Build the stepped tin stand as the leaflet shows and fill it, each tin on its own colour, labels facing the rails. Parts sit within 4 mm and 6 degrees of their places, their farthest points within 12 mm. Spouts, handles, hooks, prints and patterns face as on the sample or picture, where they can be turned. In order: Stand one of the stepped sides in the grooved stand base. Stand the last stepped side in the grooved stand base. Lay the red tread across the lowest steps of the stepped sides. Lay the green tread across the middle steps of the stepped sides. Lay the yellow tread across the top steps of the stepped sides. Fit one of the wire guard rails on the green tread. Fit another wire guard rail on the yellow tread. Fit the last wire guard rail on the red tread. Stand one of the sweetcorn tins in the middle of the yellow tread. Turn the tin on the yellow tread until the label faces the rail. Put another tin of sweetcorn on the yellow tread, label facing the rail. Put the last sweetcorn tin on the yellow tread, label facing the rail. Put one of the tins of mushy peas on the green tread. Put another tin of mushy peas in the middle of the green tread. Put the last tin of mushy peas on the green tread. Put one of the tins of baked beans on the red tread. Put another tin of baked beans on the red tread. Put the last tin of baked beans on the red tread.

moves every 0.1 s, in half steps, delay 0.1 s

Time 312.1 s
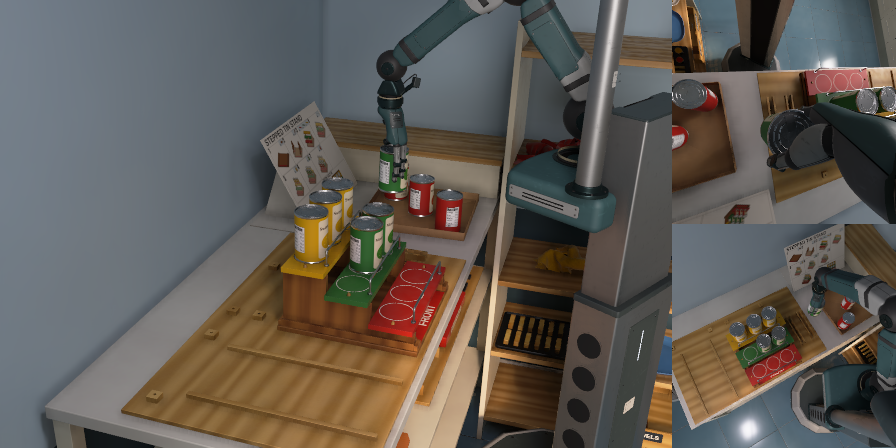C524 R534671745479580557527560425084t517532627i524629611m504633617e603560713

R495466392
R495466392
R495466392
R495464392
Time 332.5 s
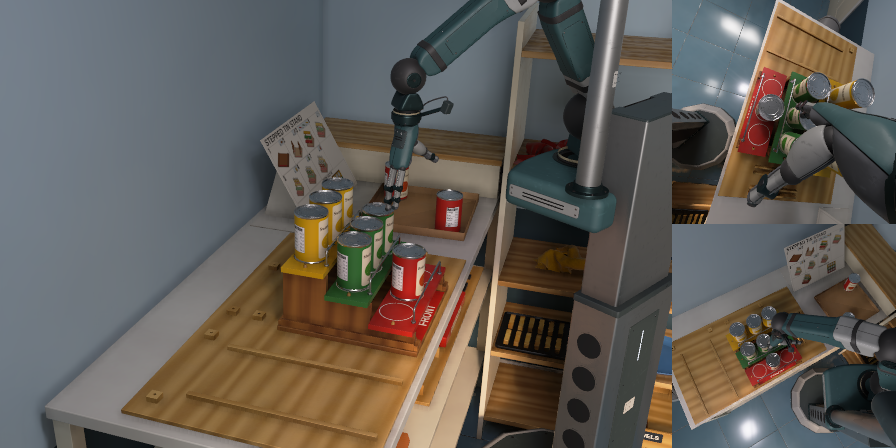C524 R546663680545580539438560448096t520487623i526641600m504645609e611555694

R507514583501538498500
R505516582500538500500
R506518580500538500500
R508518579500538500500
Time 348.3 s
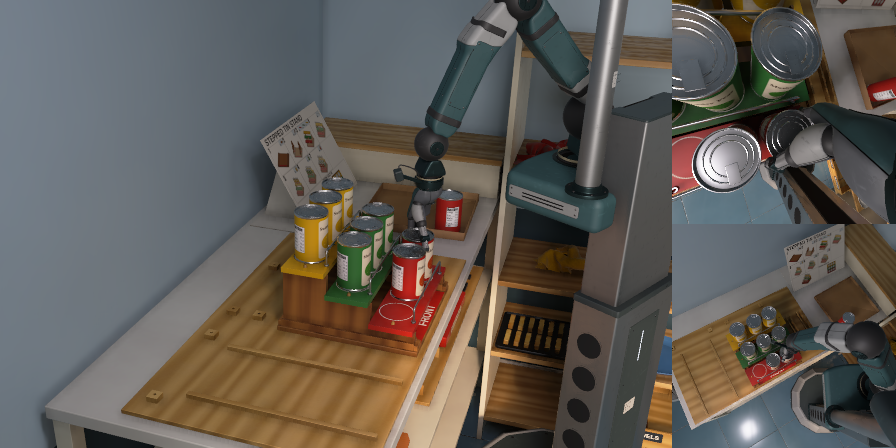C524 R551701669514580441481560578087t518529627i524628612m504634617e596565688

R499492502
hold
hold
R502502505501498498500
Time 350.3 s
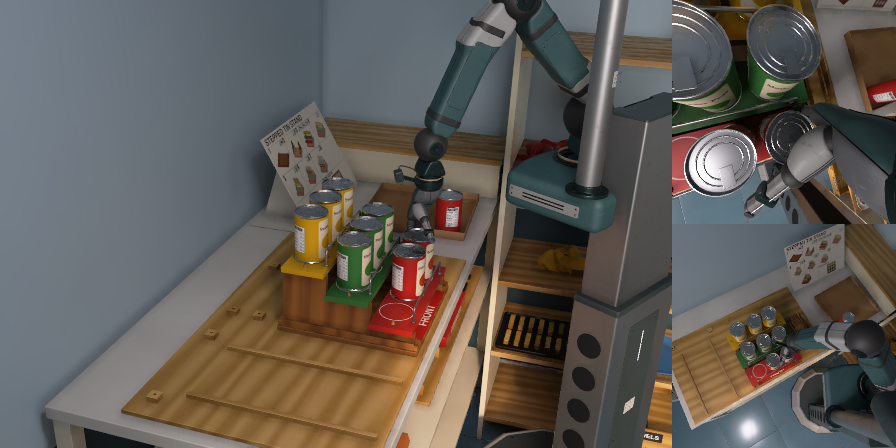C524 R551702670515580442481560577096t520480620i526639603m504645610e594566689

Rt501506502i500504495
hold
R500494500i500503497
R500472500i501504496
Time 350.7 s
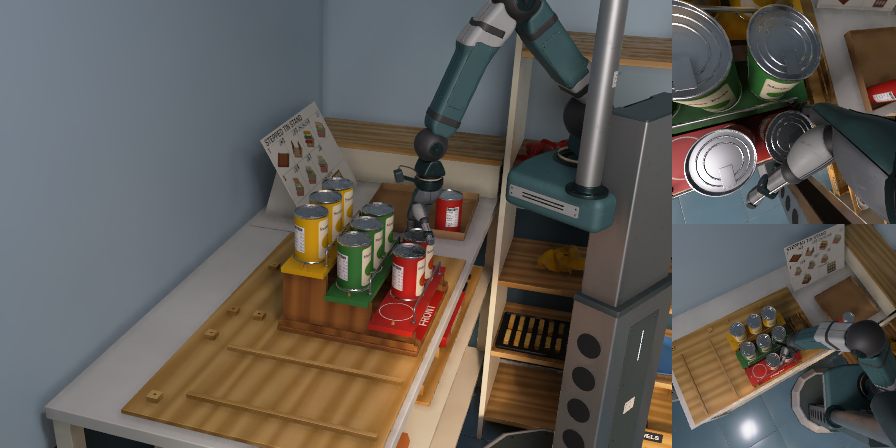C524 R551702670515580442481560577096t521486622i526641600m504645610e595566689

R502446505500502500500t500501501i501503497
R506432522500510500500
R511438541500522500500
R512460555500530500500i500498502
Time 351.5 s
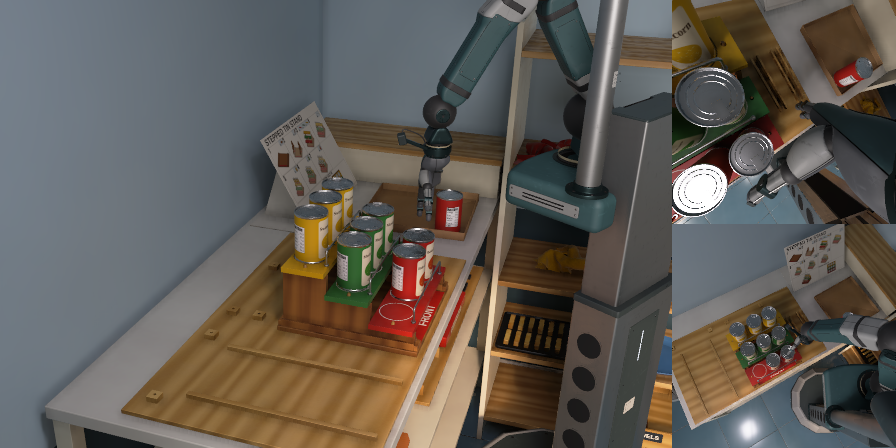C524 R555688688494580440508560579096t521487623i527641599m504645610e610556699

R515506567500536500500
R515508567500538500500
R515508567500538500500
R517508568500538500500
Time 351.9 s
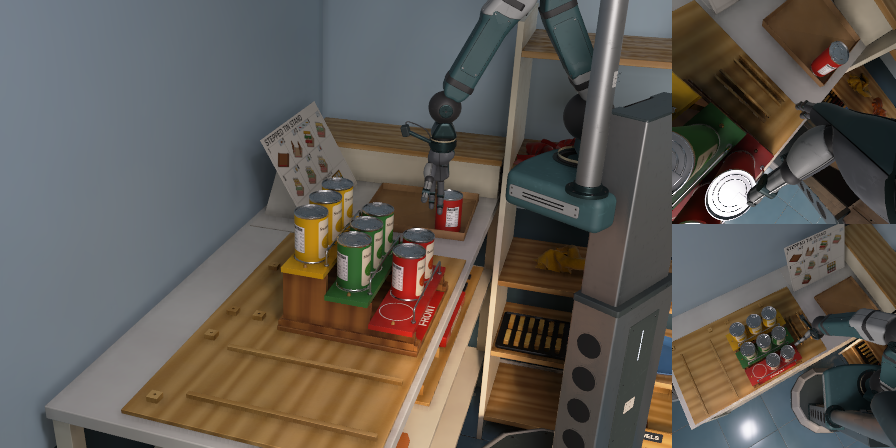C524 R558689702478580444530560574096t521487623i527641599m504645610e611555704

R515508569500538500500
R517508570500538500500
R517508568500536500500
R517506570500538500500
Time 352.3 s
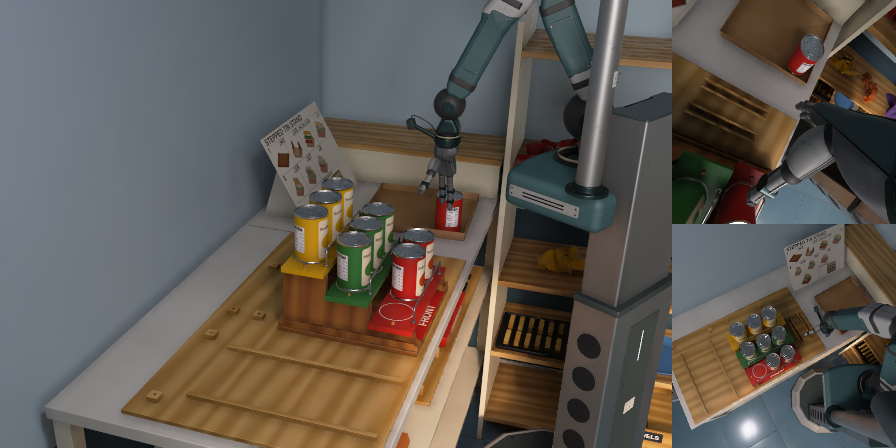C524 R561691717464580452549560564096t521487623i527641599m504645610e612555710

R515506569500538500500
R516508572500538500500
R517508570500536500500
R517508570500538500500
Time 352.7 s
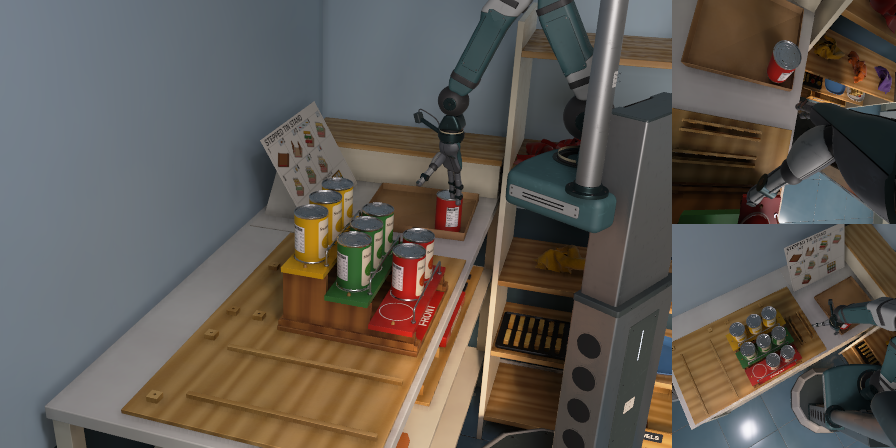C524 R564692732452580464564560548096t521487623i527641599m504645610e612556716

R517508570500538500500
R518508572500538500500
R518506572500538500500
R518506572502538501500
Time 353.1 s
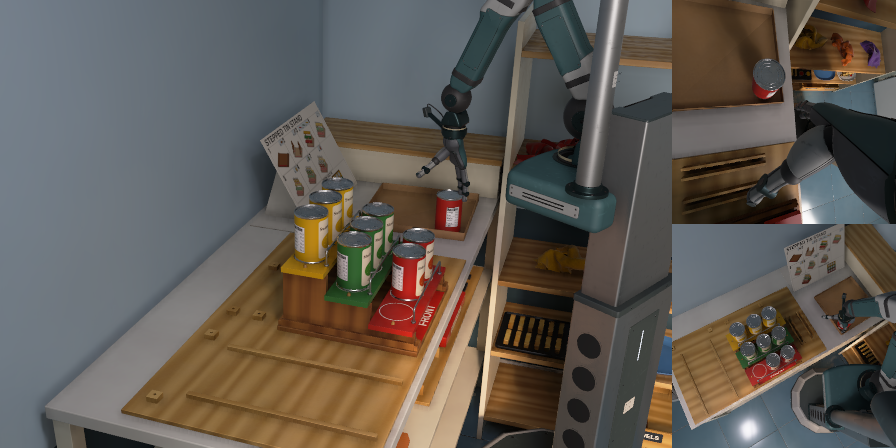C524 R567694748444580478575560528096t521487623i527641599m504645610e612558723

R518508570502538501500
R518508572500538500500
R520508573500536500500
R520506573500536500500
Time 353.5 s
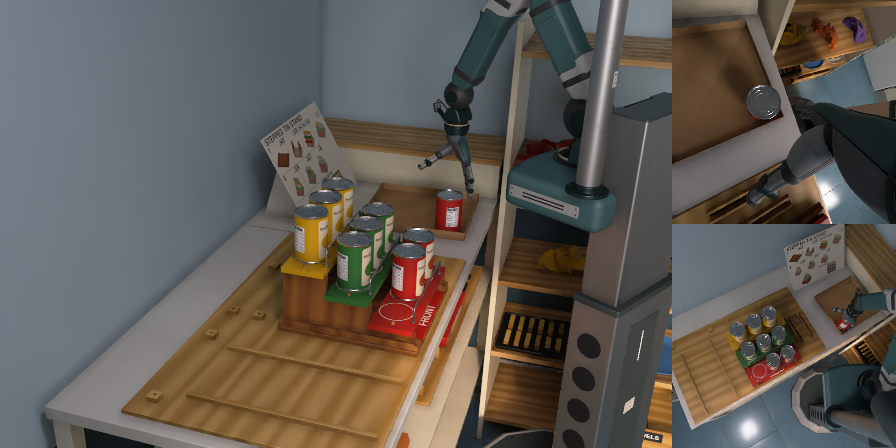C524 R571696764440580494580560507096t521487623i527641599m504645610e613560731

R519506569500536500500
R517506559502532501500
R512506544502524501500
R507502525500512500500
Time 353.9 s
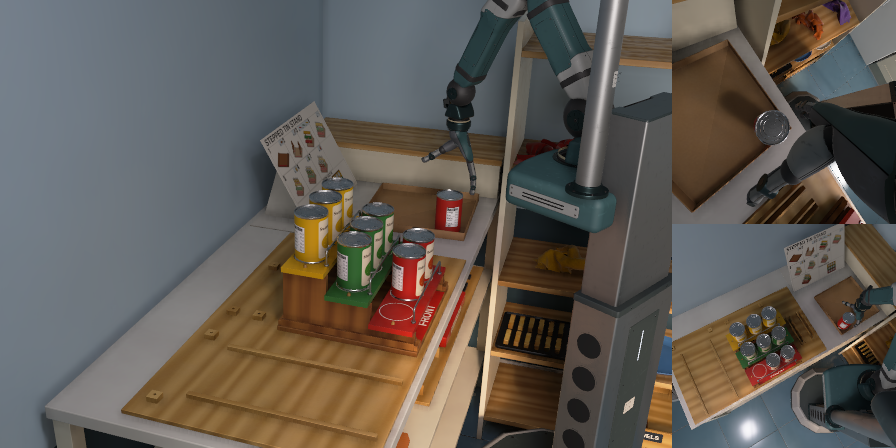C524 R575697777440580508579560489096t521487623i527641599m504645610e614563737

R503500508500504500500
hold
hold
R498522499500502500500
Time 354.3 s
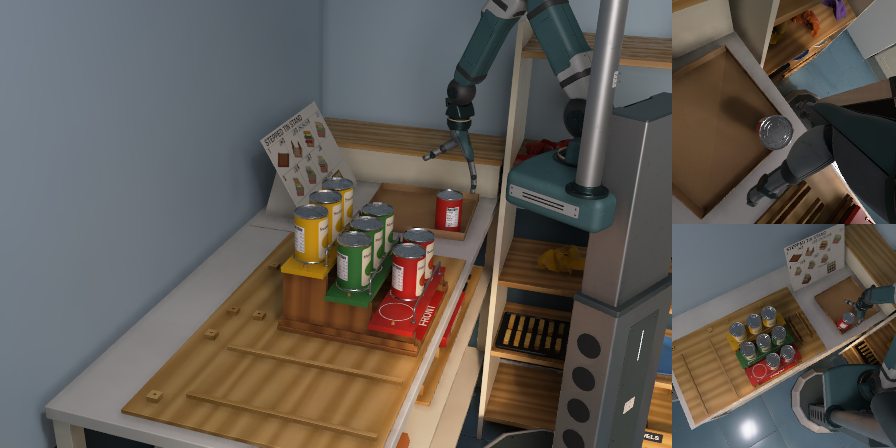C524 R575697778441580509579560488096t521487623i527641599m504645610e614563737

R498544499
R497558501500502500500
R499562502
R502564501
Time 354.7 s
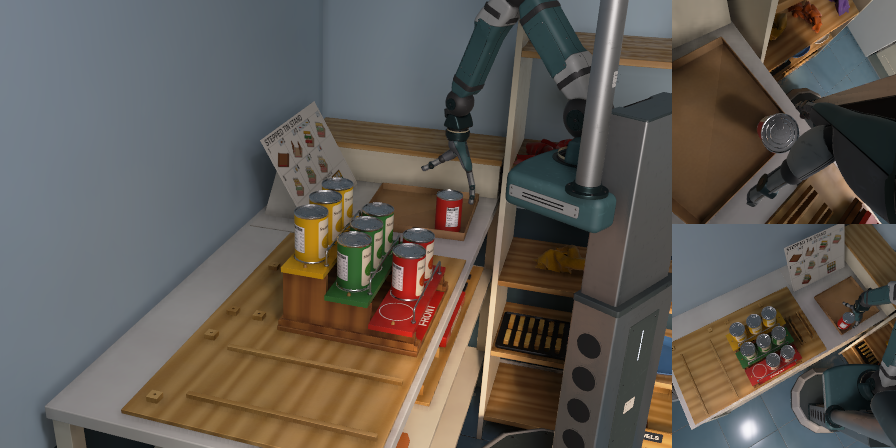C524 R575708778441580510579560487096t521487623i527641599m504645610e608569743

R501562498
R498548499
R496532500
R498516499
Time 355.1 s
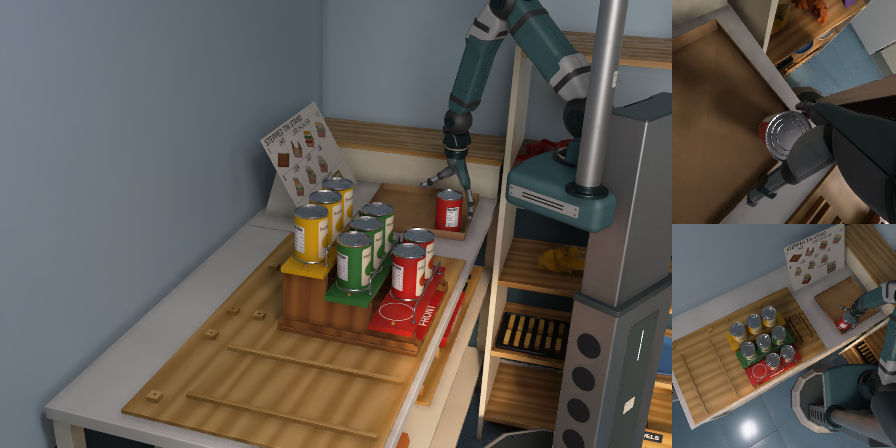C524 R574718778441580510579560487096t521487623i527641599m504645610e603577749

hold
hold
R500500500
Rt499507502i499495506m500492506
Rt498511502i498494506m500491506
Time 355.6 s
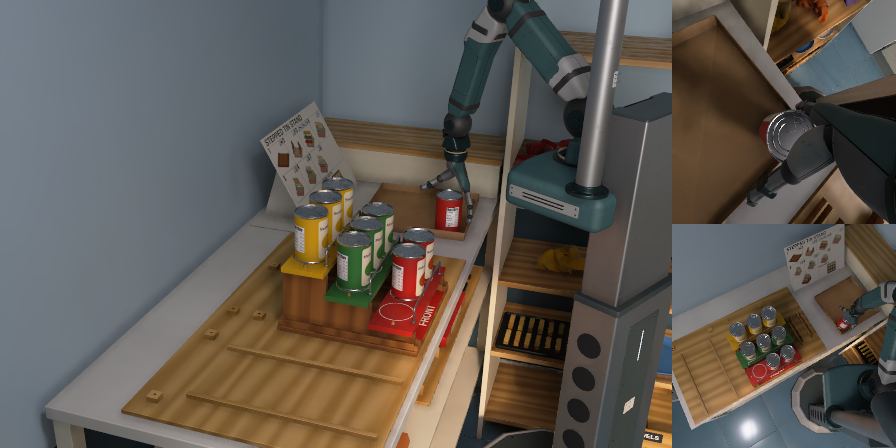C524 R574719778441580510579560487096t521489623i527641601m504643611e603577749

Rt497524504i497492508m500492506
Rt498534503i498488510m500495503
Rt501534502i500497503
Rt504533498i499490507
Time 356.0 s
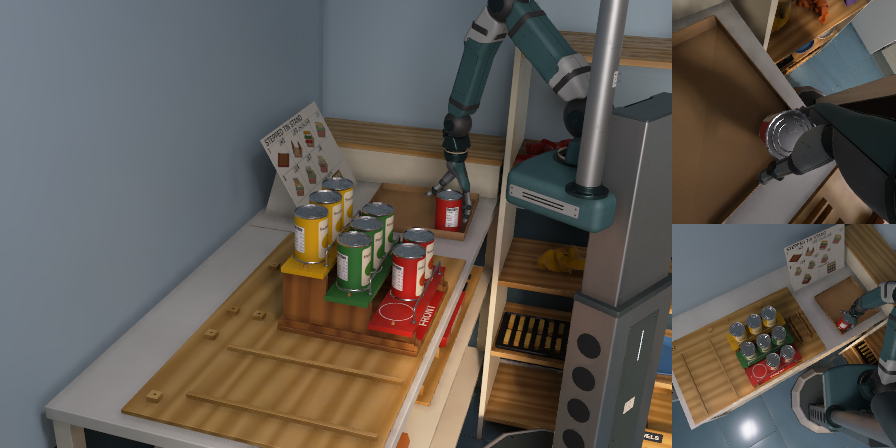C524 R574719778441580510579560487095t518521628i524629612m504634617e603577749

Rt506530495i499489507
Rt505531493i498487508
Rt504532492
Rt503531491
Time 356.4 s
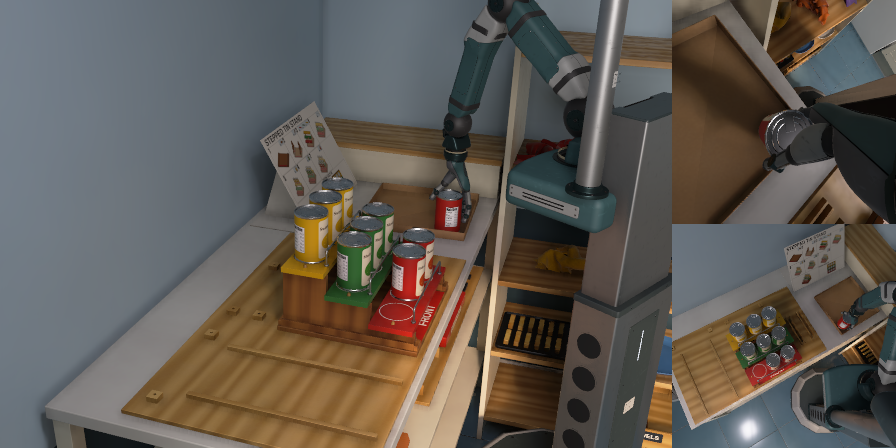C524 R574719778441580510579560487088t520528628i523628612m504634618e603577749

Rt501531491
Rt500530491
hold
R500498500
R500484500
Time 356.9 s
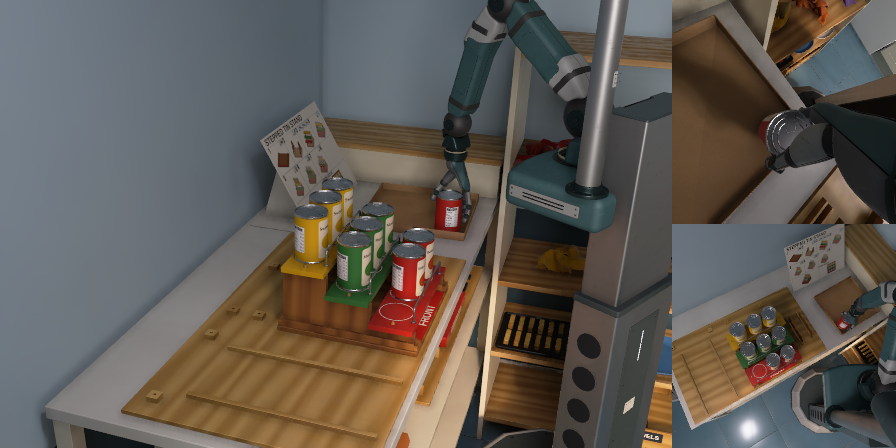C524 R574719778441580510579560487086t518530627i523628612m504634618e603577749

R500466500
R500438500
R502414496500498500500
R497414486500488500500
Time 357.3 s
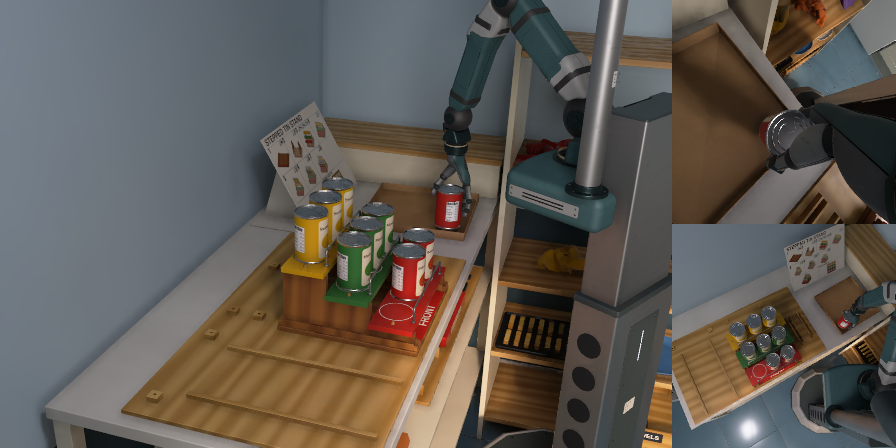C524 R574710778441580510579560487086t518530627i523628612m504634618e608569743

R494428472500476500500
R491446464500468500500
R490462461500464500500
R491472459500462500500
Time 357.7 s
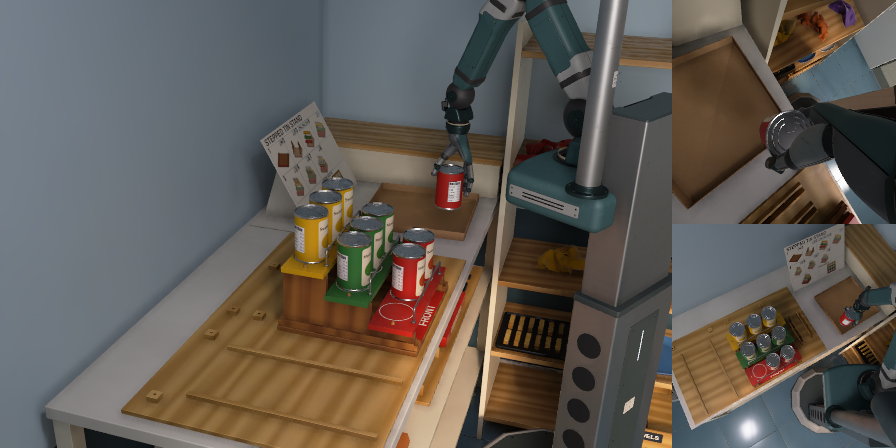C524 R573696772440580500580560501086t518530627i523628612m504634618e614561733

R491478459498462499500
R491480459498462499500
R492484458500460500500
R493484458500460500500
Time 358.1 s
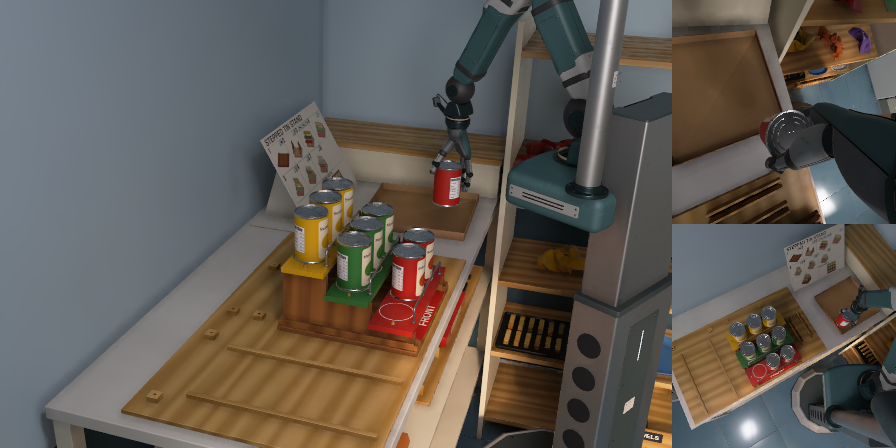C524 R571692762442580483577560523086t518530627i523628612m504634618e615558728

R493486458500460500500
R493486458500460500500
R493486458500462500500
R493486458500462500500
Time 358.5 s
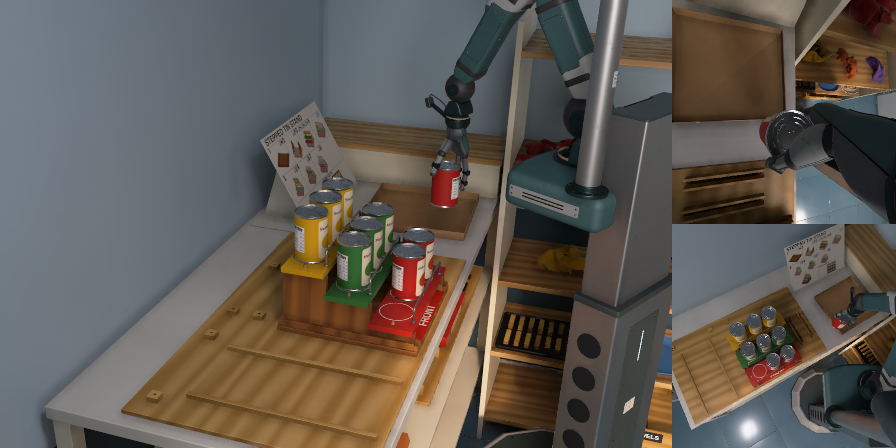C524 R569690753450580467566560544086t518530627i523628612m504634618e617556723

R495486461498462499500
R495486461500460500500
R493486460500460500500
R495486461500460500500
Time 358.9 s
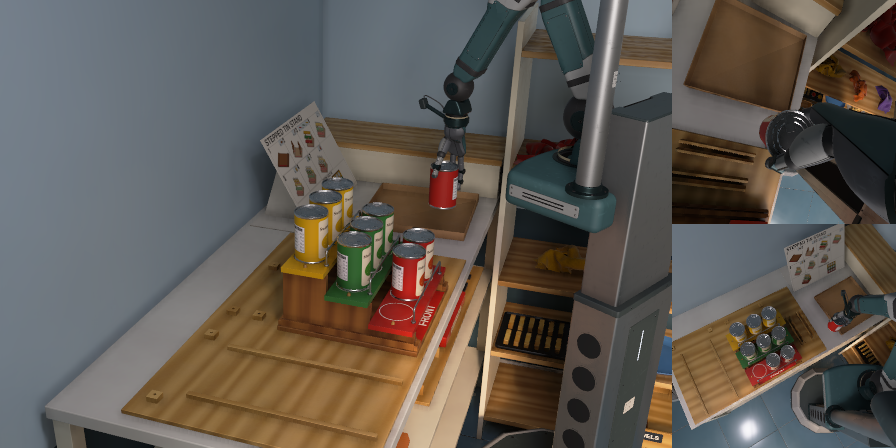C524 R568687744461580454551560561086t518530627i523628612m504634618e618555719

R495486461500462500500
R495486461500462500500
R494486463500460500500
R494486463500460500500
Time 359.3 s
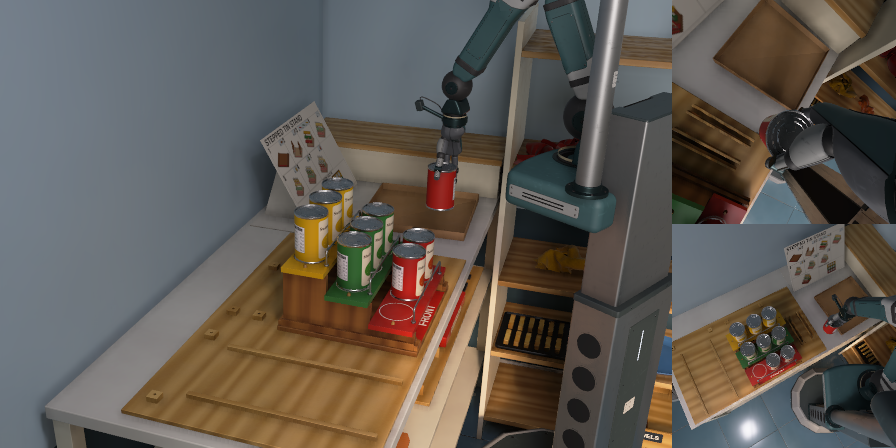C524 R567685735476580445532560573086t518530627i523628612m504634618e619553715

R496486464500462500500
R495486465500462500500
R495486465500460500500
R493486465500460500500
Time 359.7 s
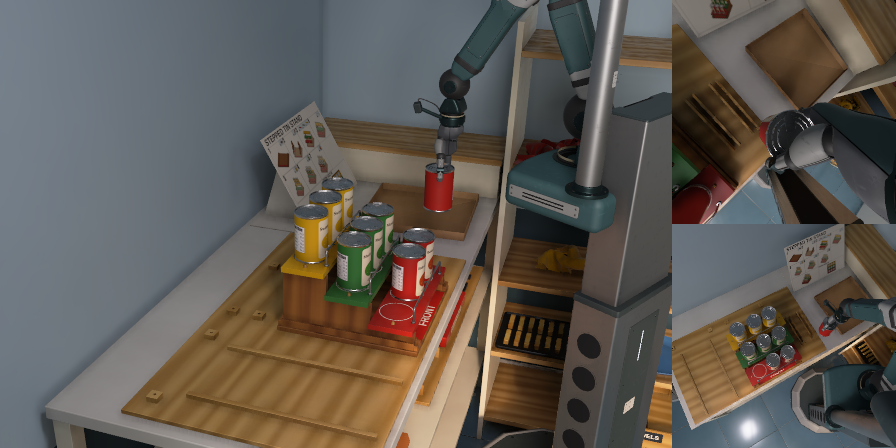C524 R567682727493580440510560579086t518530627i523628612m504634618e620553712

R493486465500462500500
R493484465500462500500
R495484465500462500500
R494486467500460500500
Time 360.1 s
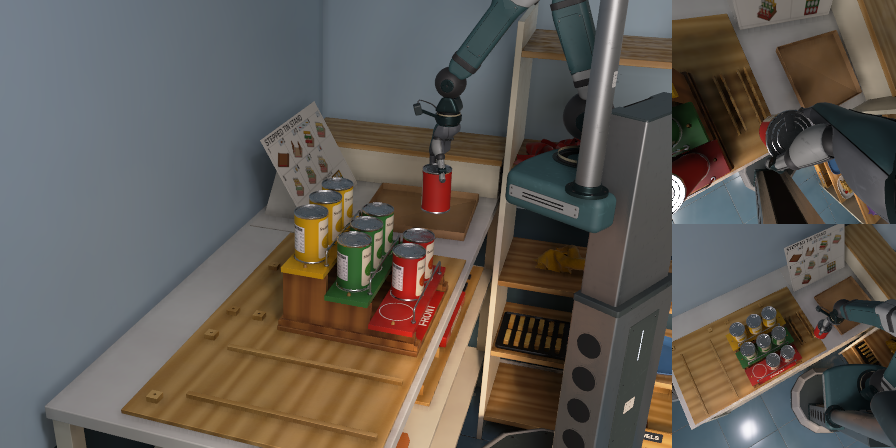C524 R566680719510580441487560579086t518530627i523628612m504634618e621552709

R494486467500460500500
R492486466500462500500
R492486466499462502500
R491486468499462502500
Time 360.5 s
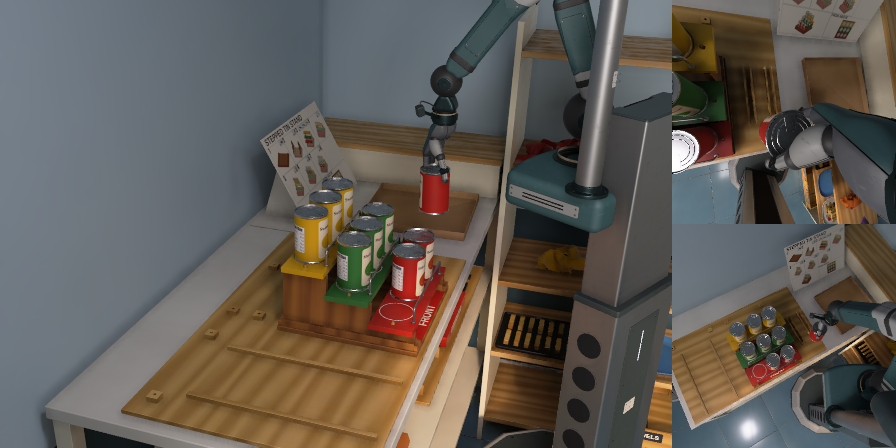C524 R565677712527580446465560572086t518530627i523628612m504634618e621552707

R491486468500462500500
R491486468500460500500
R491486468500460500500
R491486468499462502500
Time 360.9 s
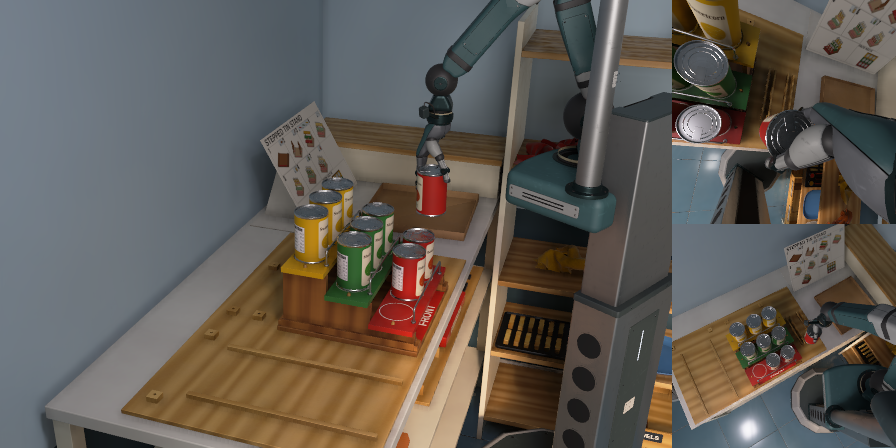C524 R564675706541580456446561559086t518530627i523628612m504634618e621552704

R491486468499462502500
R489486469499462502500
R488486471500464500500
R494490482500478500500
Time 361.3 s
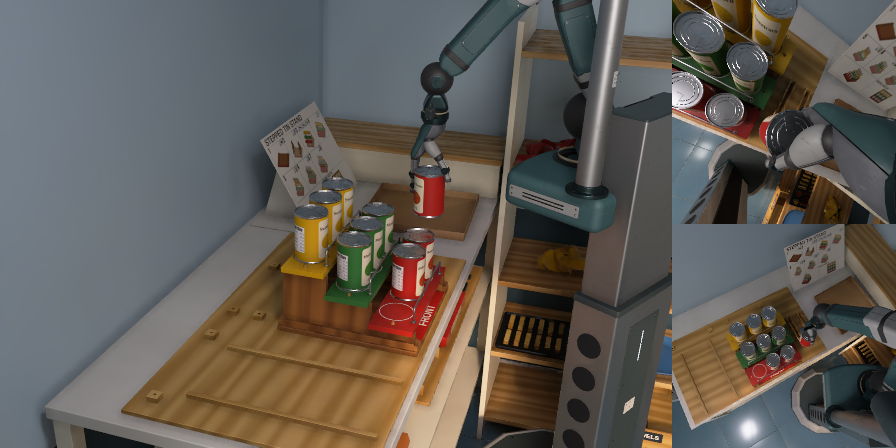C524 R562672700552580469432560541086t518530627i523628612m504634618e620552702

hold
hold
R500498500499500502500
hold
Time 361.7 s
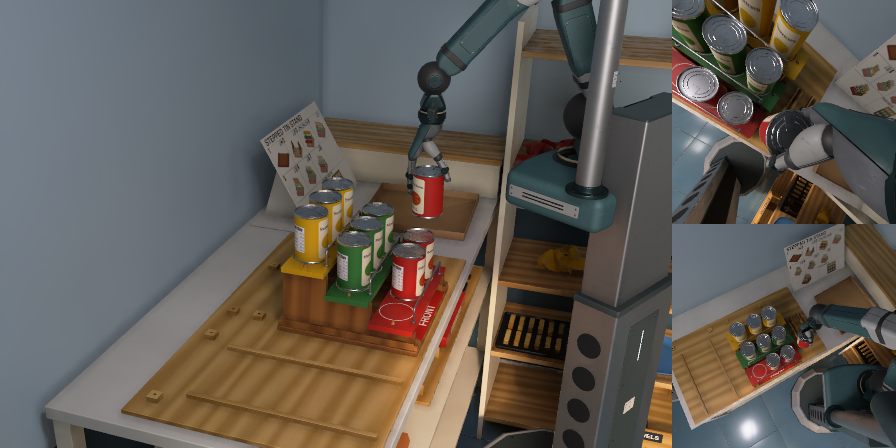C524 R562672698554580472429561537086t518530627i523628612m504634618e620552702

R499496497499498502500
R494492489500484500500
R490488476500470500500
R488486467500462500500
